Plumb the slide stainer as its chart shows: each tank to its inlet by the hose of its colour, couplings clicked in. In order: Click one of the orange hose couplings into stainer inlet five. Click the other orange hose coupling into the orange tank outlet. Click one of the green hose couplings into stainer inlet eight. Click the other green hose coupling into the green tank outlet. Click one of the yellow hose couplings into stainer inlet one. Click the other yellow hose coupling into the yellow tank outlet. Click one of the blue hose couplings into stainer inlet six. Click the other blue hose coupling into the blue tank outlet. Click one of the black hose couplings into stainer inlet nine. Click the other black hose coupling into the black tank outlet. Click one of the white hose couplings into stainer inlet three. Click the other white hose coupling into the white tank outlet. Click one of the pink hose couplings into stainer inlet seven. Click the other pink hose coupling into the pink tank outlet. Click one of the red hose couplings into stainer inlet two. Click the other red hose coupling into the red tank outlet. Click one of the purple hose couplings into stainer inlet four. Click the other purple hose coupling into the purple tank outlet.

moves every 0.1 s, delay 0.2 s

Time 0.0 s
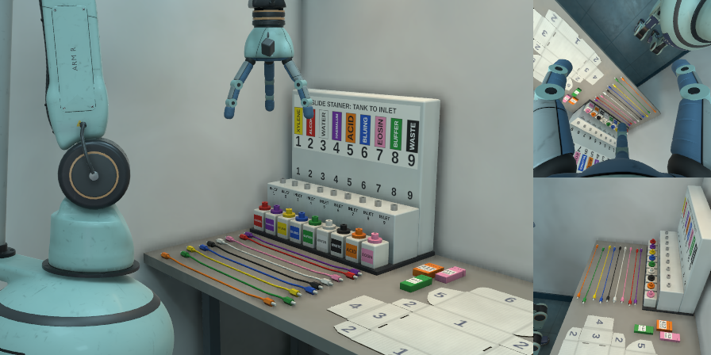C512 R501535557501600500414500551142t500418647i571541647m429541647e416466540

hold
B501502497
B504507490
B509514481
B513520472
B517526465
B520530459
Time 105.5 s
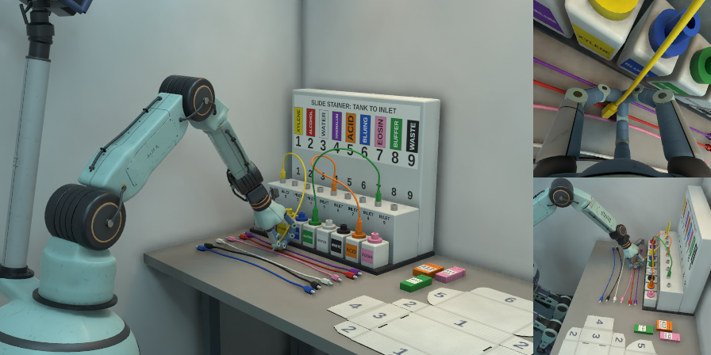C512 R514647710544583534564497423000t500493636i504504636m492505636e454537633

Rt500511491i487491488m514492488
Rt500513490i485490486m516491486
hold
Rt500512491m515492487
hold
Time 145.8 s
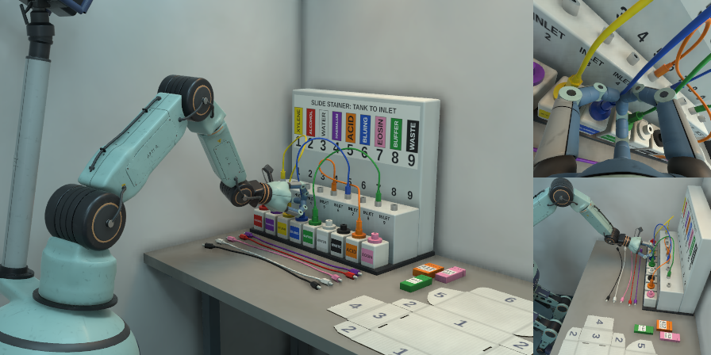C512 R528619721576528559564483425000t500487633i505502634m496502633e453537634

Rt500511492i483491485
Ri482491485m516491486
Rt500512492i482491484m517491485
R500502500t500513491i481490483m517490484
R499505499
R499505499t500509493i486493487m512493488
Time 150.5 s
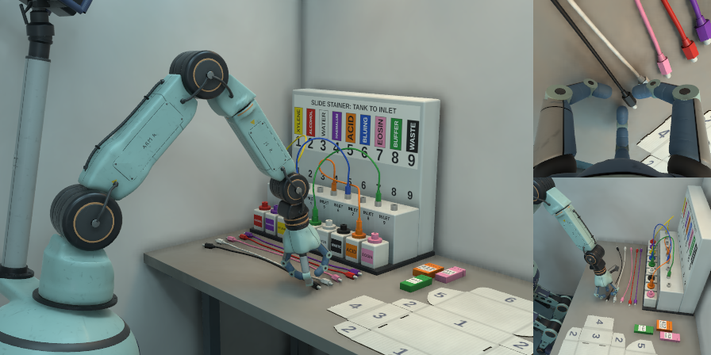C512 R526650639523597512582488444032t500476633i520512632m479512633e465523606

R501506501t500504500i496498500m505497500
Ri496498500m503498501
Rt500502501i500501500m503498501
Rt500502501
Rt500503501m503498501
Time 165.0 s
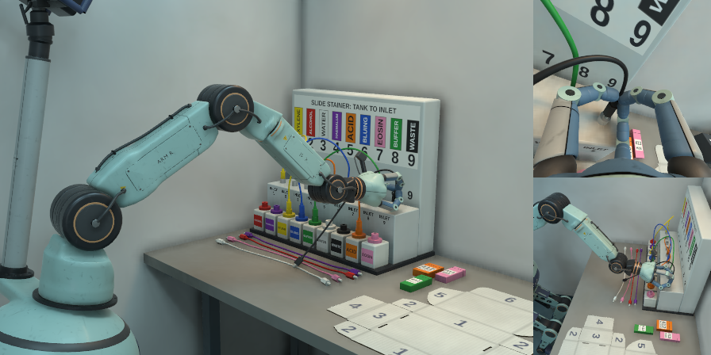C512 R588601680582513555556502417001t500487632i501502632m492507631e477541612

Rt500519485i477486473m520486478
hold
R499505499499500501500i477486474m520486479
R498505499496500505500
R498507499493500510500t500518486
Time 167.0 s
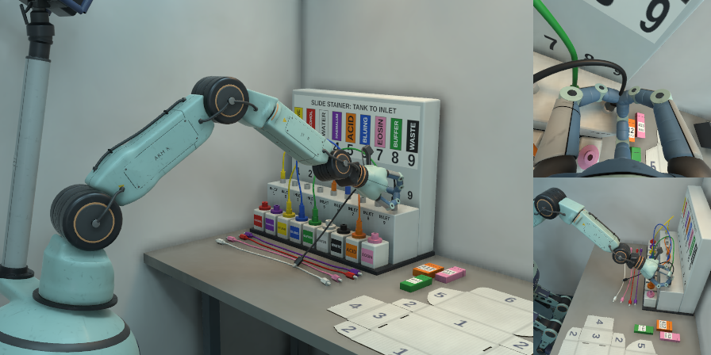C512 R588603679576540551555502416000t500489632i501499631m493505631e474536610

Rt500517487i478488476m519488480
R499496499t500515489i480490480m517489483
R499497499t500513491i483491484m514491487
R499501499t500511493i486493487m511492490
R499504499t500509494i487494489m509493491
Rt500506496i493497493m506495494
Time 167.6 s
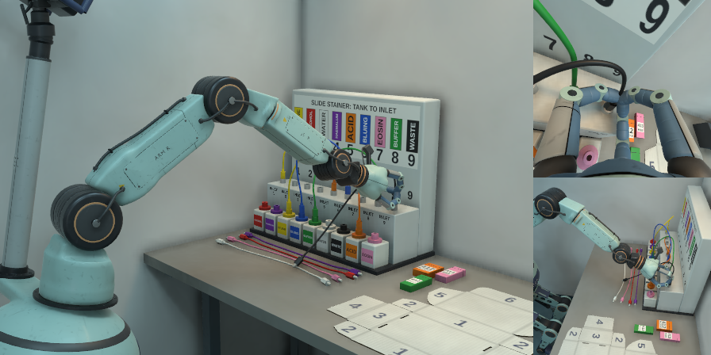C512 R588603679577539551555501417000t500489632i501499632m493505632e474536610

R499502500t500500498i504504498m499499498
R499500500t500496500i512508500m494502501
R499498500t500495501i514509501m494502501
R499497499t500495501i514508501
R499497499i508504501
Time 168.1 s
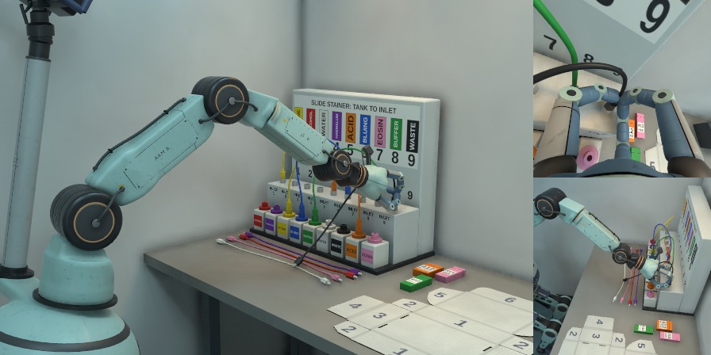C512 R588604679576539551555502416006t500486632i506504631m490507631e474536610

R497499497t500499500i502501500
R493499495t500506500i497498500m504498500
R490499493t500506500
R489499491501500499500i496498500
R490499488502500496500t500502500i496498500m502498500
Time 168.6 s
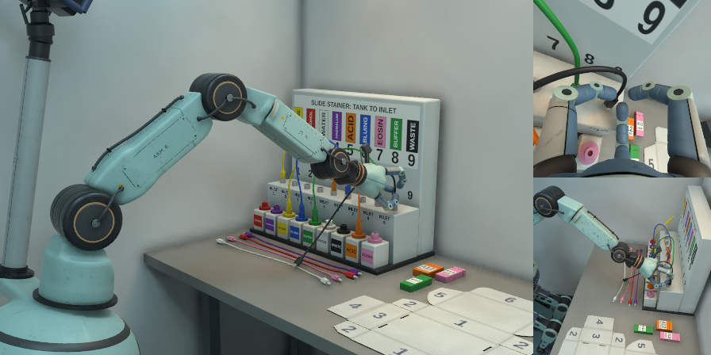C512 R585602677576539551555502416012t500487633i513508632m488507632e472532609

R491499487503500494500t500504498i495497497m505497497
R491498487504499492500t500501500i498499500m501499500
R491499486505499492500t500505497i494496496m506496496
R488499483504500494500t500498501i501500502m498501502
R484499480503501496500t500498501
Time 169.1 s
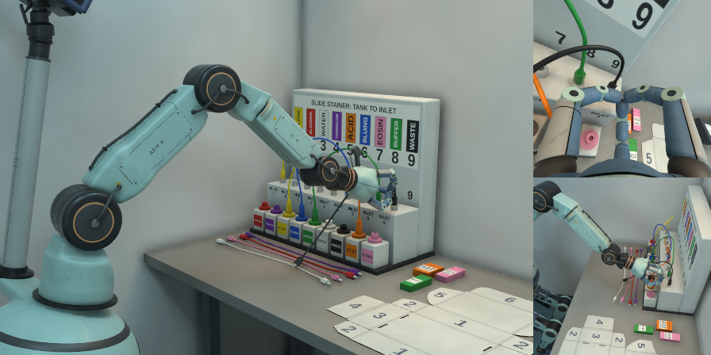C512 R579601670580527554556500417002t500491632i508505631m493504631e470529606

R482498478i502501502
R482499478
R486500482
R491500488499499501500
R495500494
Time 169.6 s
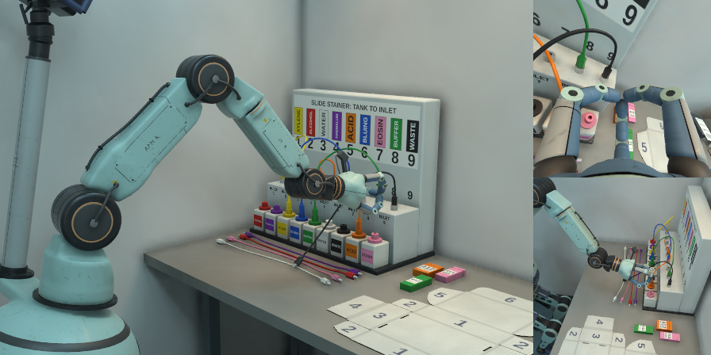C512 R571600660581523554555501417005t500489632i509505632m491505633e466523602

hold
R500500501
hold
R500500500
R496500497
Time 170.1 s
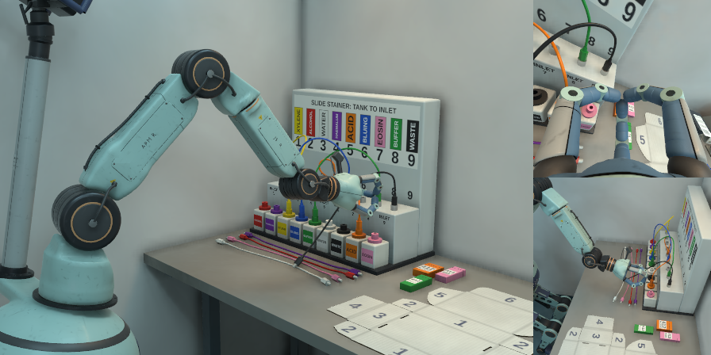C512 R569600658581524554556500417005t500489632i509505632m491505633e465521601

R490500493
R481501489
R473502486t500494500i505503500m495503500
R462505485498499502500t500487500i511507500m489507500
R452508486495498505500
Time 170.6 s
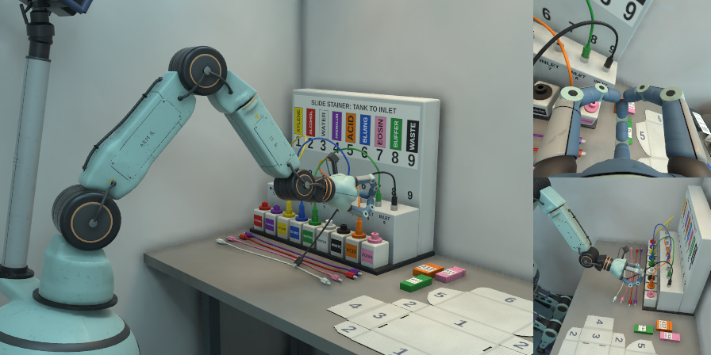C512 R562601654581524554556500417007t500488632i510506632m490506633e462518599

R447512491492497507500
R444516495490496509500
R445522502487495510500
R450527508485494511500i501500500
R460533515484492512500
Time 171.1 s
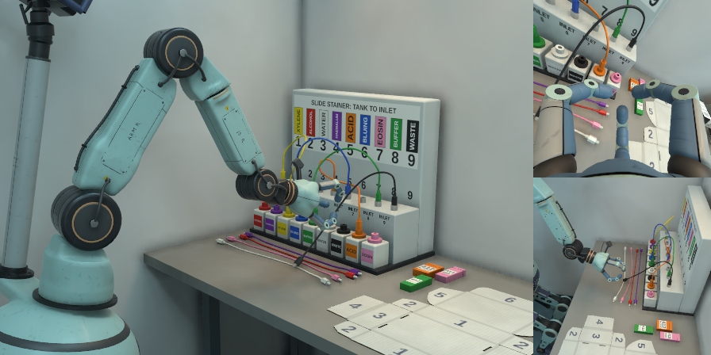C512 R533609650573542554561495421031t500476632i520512632m480512633e448508596

R471536520483492513500
R481535522484492512500
R487531523485493511500
R492528521486494511500
R496524518488495510500
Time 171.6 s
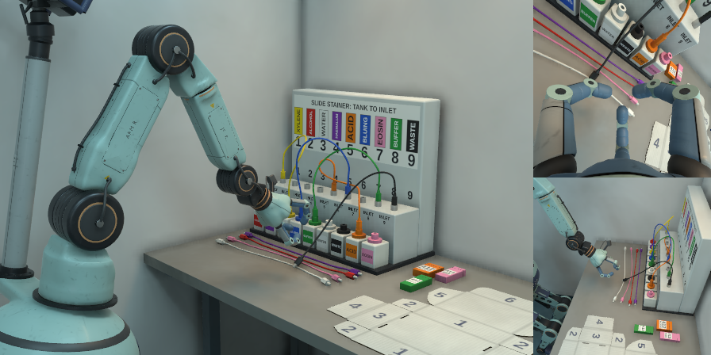C512 R518628660554571545573488432032t500476632i521512632m480512633e448511602

R500520515490495509500
R502518513491496509500
R505517514491497509500
R506517514492497509500
R505514511494497507500
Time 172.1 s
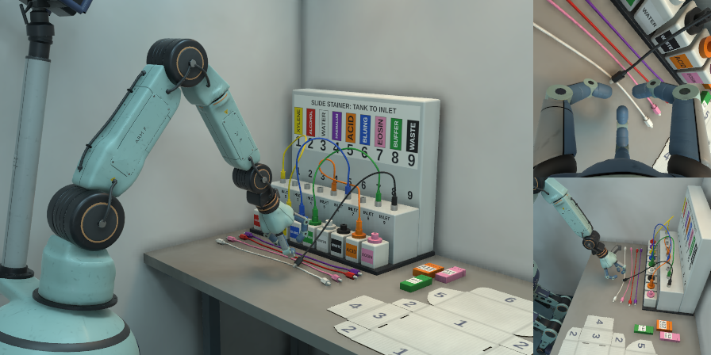C512 R518639667538586535579489440032t500476632i521512633m480512633e455518610

R503509507496498505500
R501504504498499503500
hold
hold
hold
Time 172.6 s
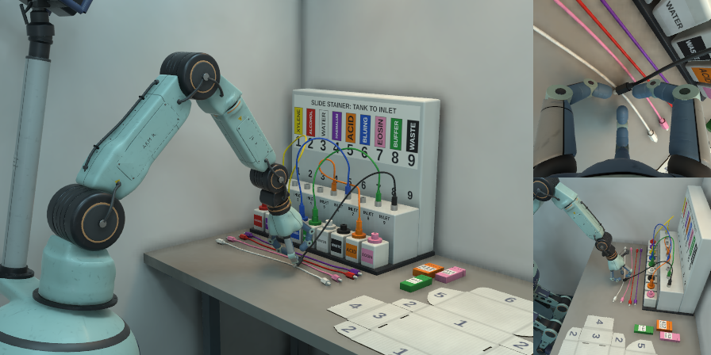C512 R519644672528592528583492444032t500476632i521512633m480512633e458523614

R501500500501502500500
R501500500501505500500
R501500500502508501500
R501499500503511502500
R502499500504514502500
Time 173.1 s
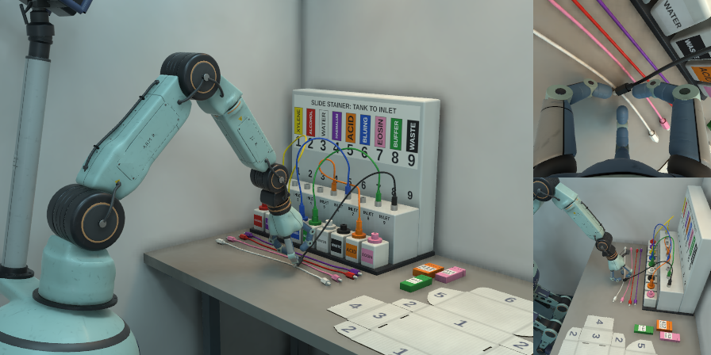C512 R519644672529591528579494439032t500476632i521512633m480512633e458523614

R503499501504515502500
R503500501504514502500
R502500501504512501500
R501500500503508501500
R501500500502505501500
